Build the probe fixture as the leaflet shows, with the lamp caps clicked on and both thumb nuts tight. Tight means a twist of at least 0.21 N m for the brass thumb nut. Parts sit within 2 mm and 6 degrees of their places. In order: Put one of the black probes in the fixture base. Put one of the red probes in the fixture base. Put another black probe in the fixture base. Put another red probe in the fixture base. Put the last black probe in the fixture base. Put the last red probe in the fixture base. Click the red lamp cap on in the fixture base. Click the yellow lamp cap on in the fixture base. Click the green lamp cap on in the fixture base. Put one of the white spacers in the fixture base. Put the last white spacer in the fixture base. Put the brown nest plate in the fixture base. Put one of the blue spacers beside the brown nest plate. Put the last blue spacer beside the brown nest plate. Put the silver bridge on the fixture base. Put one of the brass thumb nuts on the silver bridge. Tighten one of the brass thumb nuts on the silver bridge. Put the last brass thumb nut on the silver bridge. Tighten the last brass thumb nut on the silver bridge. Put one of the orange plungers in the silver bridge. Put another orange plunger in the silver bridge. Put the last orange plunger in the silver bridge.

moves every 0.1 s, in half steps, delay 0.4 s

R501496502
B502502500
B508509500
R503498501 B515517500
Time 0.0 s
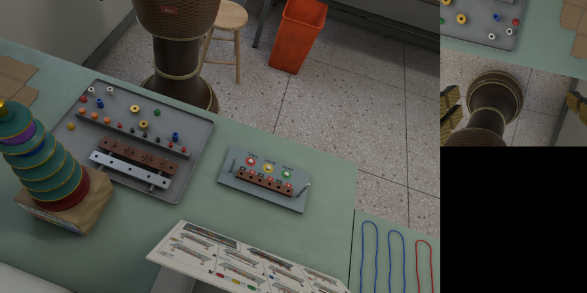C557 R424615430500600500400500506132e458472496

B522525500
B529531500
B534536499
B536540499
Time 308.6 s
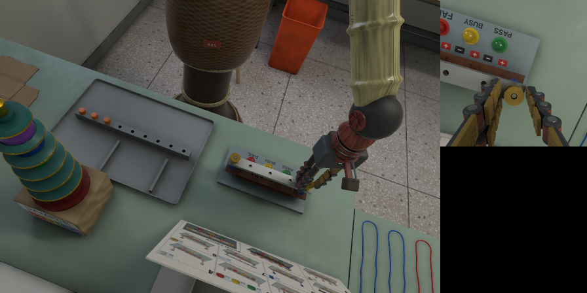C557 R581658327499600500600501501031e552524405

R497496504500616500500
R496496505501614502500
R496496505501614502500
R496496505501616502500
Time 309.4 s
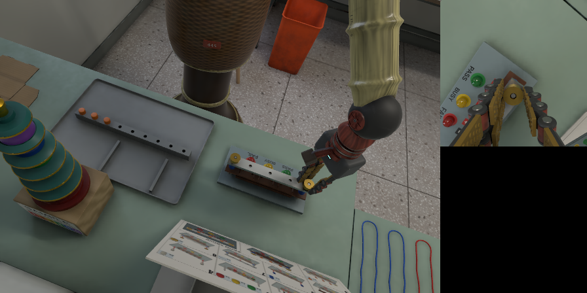C557 R581659326500600500524500403026e552523405

R498496505500616500500
R498496505501616502500
R498496505501614502500
R498496505500614500500
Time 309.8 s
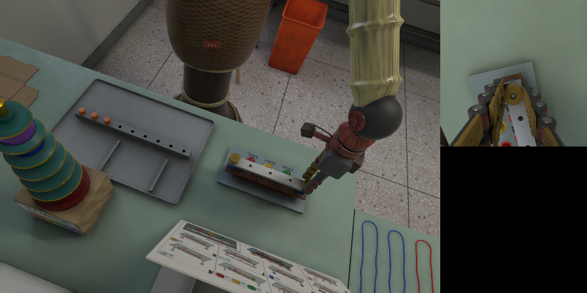C557 R581659326500600500441500419026e552523405

R497496504500616500500
R497496504500616500500
R497496504500616500500
R497496504500616500500
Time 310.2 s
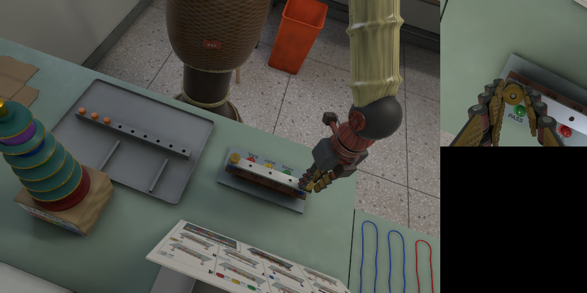C557 R581659326500600500400500493026e552523405

R497496504500614500500
R497496504501614502500
R497496504501616502500
R497496504500616500500
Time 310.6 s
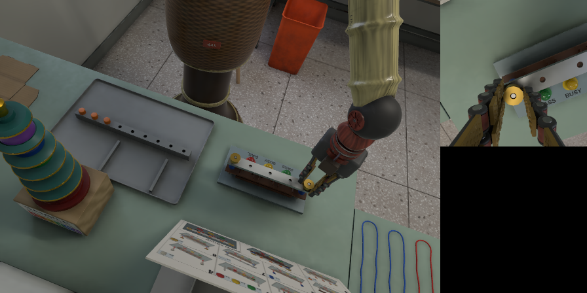C557 R580659326500600500430500572026e552523405

R497496504500614500500
R497496504500614500500
R497496504501608502500
R497496504501568502500
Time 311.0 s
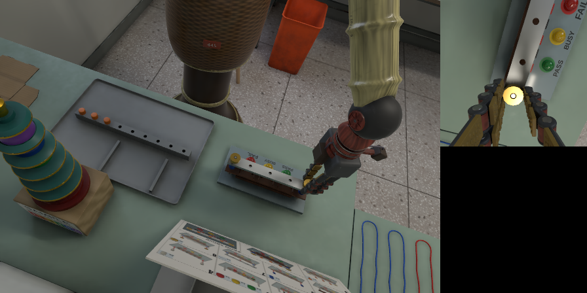C557 R581659327500600500521500598026e552523405

hold
R497496504500504500500
hold
hold
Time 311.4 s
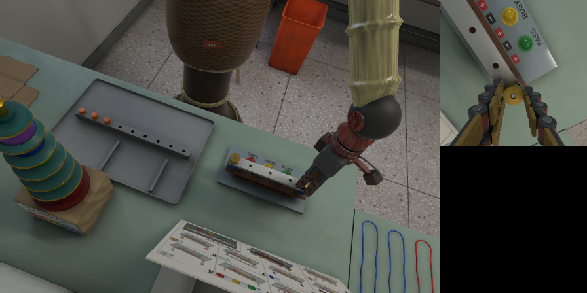C557 R581659327500600500578500562026e552524405

R497496504500498500510
R497496504500496500500
hold
R497496504500488500500
R496496502500448500500
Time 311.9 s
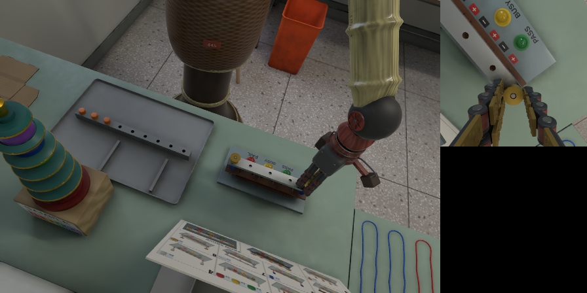C557 R581659327500600500581500558026e552524405

R498496501500406500500
R500496500499388498500
R499496503499384498500
R497496504500384500500
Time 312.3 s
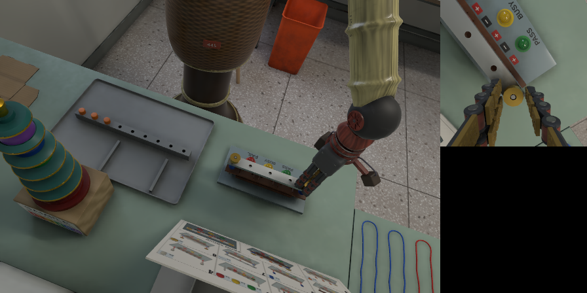C557 R580659327500600500576500566036e552524405

R499496503500384500500
R498496501500386500500
R498496501502386499500
R496496502501384497500
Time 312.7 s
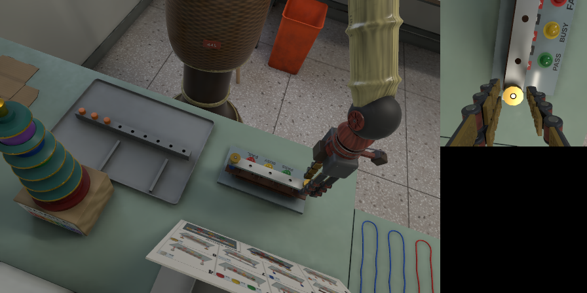C557 R580659327500600500502500600036e552524405

R496496502499384498500
R497496504500384500500
R499496503500384500500
R499496503499386498500
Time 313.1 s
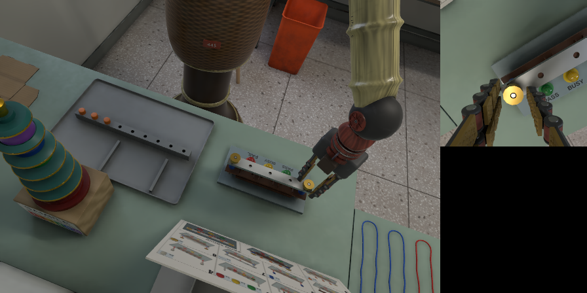C557 R581659327500600501425499566036e552524405

R499496503500386500500
R496496502500384500500
R498496501500384500500
R497496504502384499500
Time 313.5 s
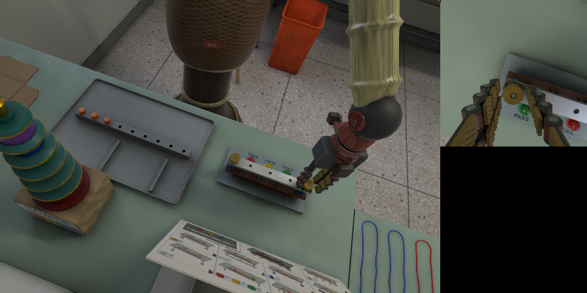C557 R581659327500600500401500485036e552524405

R499496503501384497500
R498496501499386498500
R497496504499386498500
R497496504500384500500
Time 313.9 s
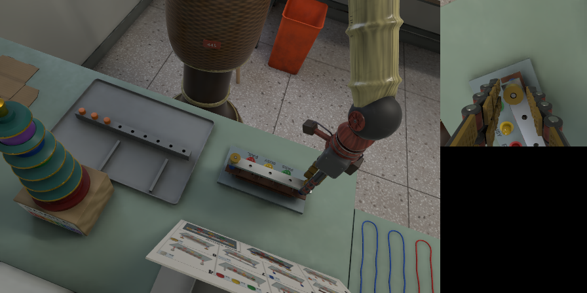C557 R581659327500600500448500414036e552524405

R499496503500384500500
R499496503499384498500
R499496503499384498500
R496496502500386500500
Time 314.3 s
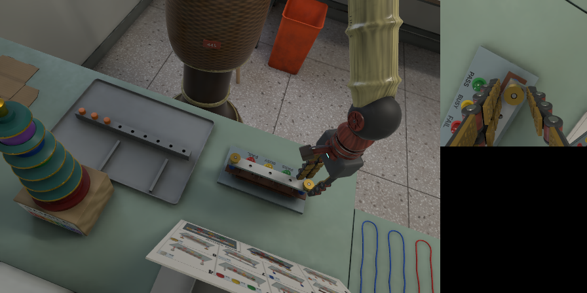C557 R581659327500600501532500405036e552524405

R498494501500394500500
R499496503499432498500
hold
hold
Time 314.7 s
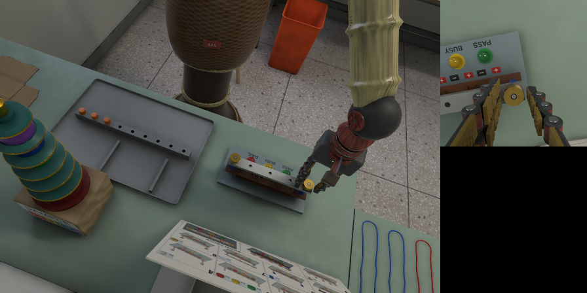C557 R581659327500600500593500464036e552524405

R496494502500500500500
hold
hold
R499496503500502500478
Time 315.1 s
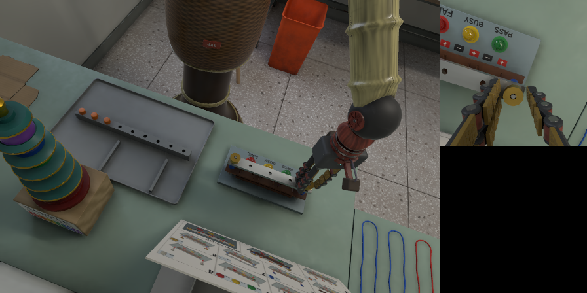C557 R581659327500600500600500504036e552524405

hold
R499496503500502500500
R496496502500504500500
hold
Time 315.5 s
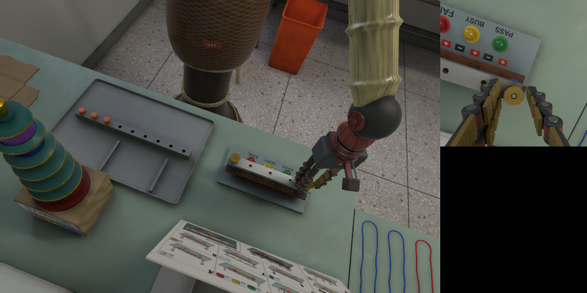C557 R580659327500600500600500504036e552524405

R497496504500510500500
R497496504500548500500
R497496504500588500500
R497496504500608500500
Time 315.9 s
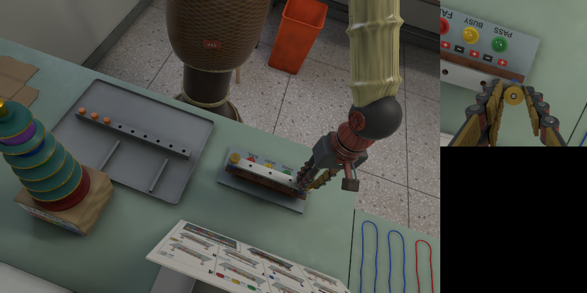C557 R581659327500600500600500502028e552524405

R497496504500610500500
R497496504501610502500
R497496504501610502500
R497496504501612502500
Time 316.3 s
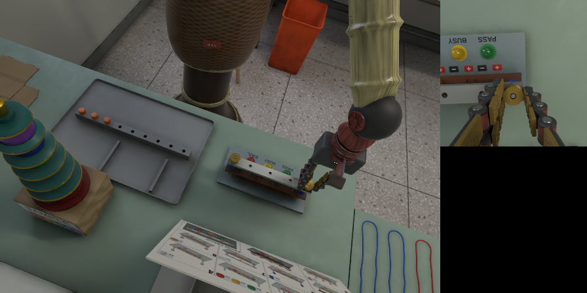C557 R581659327500600500591500458026e552524405

R497496504501610502500
R497496504501608502500
R497496504500606500500
R497496504500600500500
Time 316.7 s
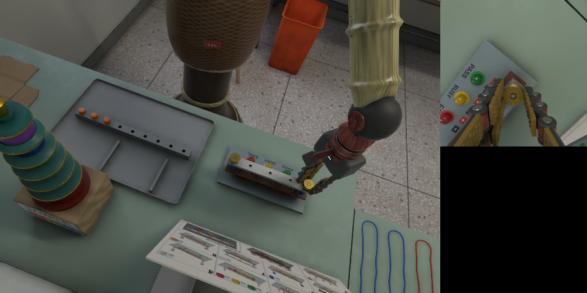C557 R581659326500600500530500405026e552524405

R497496504500592500500
R498496505500586500500
R498496505500582500500
R498496505501578502500
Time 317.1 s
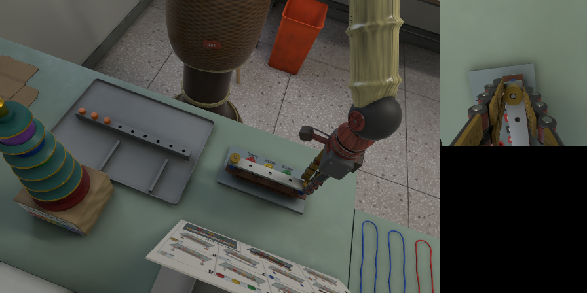C557 R581659326500600500451500413026e552524405

R497496504501576502500
R499496503500576500500
R499496503500576500500
R498496501500576500500
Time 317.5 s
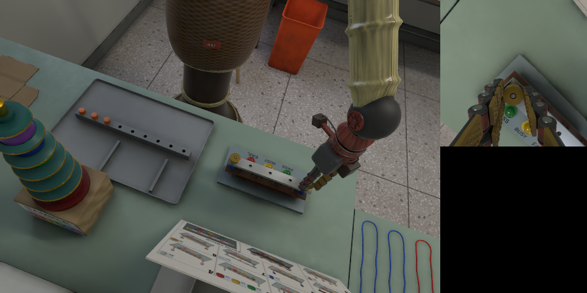C557 R580659326500600500409500459026e552524405

R498496501500576500500
R497496504500576500500
R497496504498576501500
R497496504498576501500
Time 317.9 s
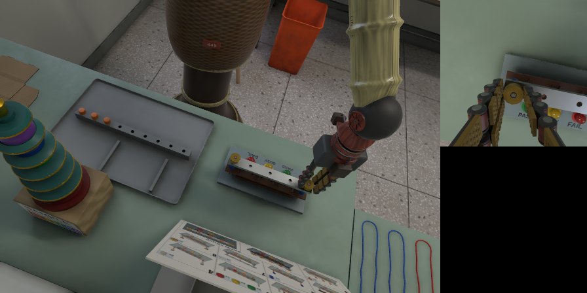C557 R581659327500600500401500514027e552524405

R499494503500576500500
R499494503500576500500
R497496504500576500500
R497496504500576500500
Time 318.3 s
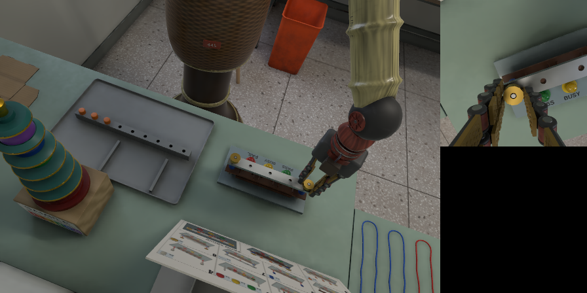C557 R581659327499600500424500565027e552524405

R497496504500576500500
R499496503500576500500
R497496504500576500500
R497496504500576500500
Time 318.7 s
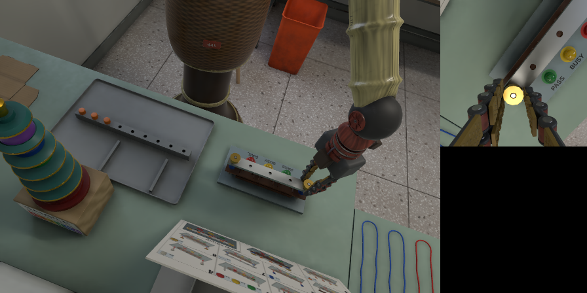C557 R581659327500600500471500596027e552524405

R497496504498572501500
R497496504500546500500
R497496504500516500500
hold
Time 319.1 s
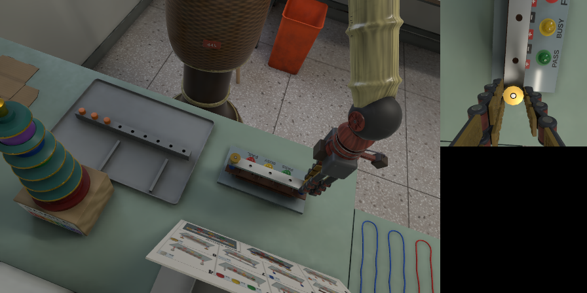C557 R581659327500600500527500596027e552524404

hold
R497496504500514500500
R497496504500528500500
R497496504500522500500
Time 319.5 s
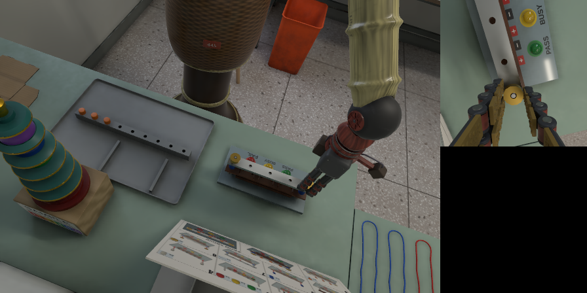C557 R581659327500600500552500585026e552524405

hold
hold
R496496505501516502500
R496496505501528502500
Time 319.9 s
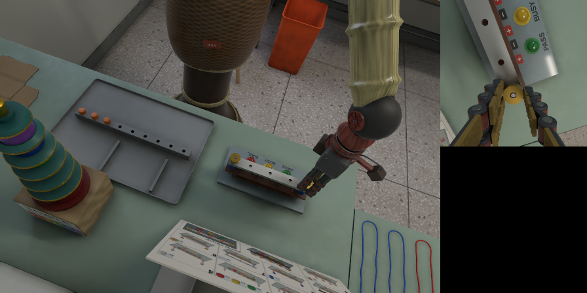C557 R581659326500600500562500579026e552524405

R497496504500520500500
hold
hold
R496496502500516500500
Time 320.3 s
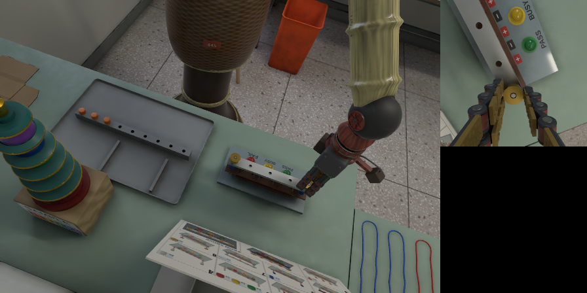C557 R581659327500600500569500572026e552524405

R496496502500528500500
R496496502500522500500
hold
hold
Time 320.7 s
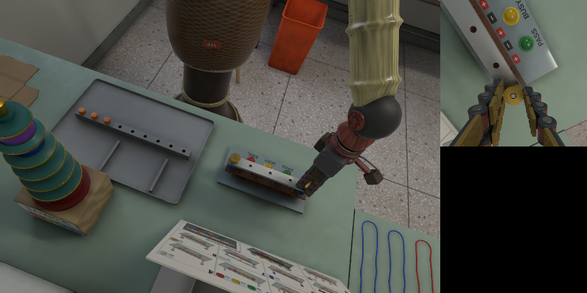C557 R581659327500600500574500567026e552524405

R497496504500500500510
R497496504500498500500
hold
R497496504500490500500
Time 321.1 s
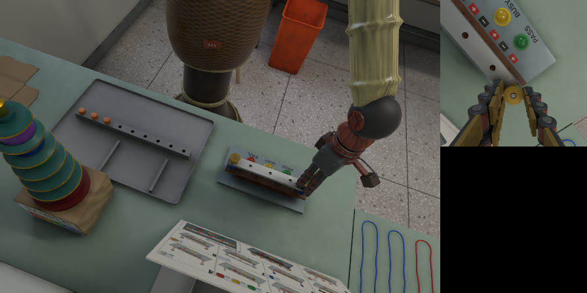C557 R581659326500600500582500558026e552524405

R497496504500456500500
R498496501500422500500
R498496501500406500500
R499496503500402500500
R499496503500402500500
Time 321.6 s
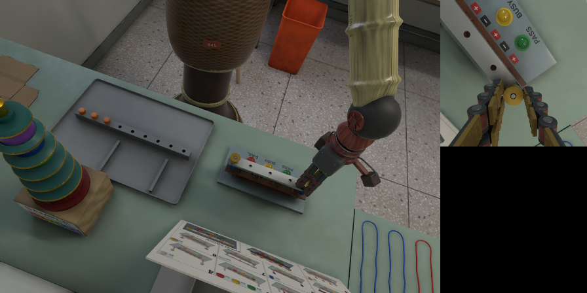C557 R581659327500600500577500564030e552524405

R499496503500402500500
R498496501502402499500
R496496502501402497500
R496496502499404498500
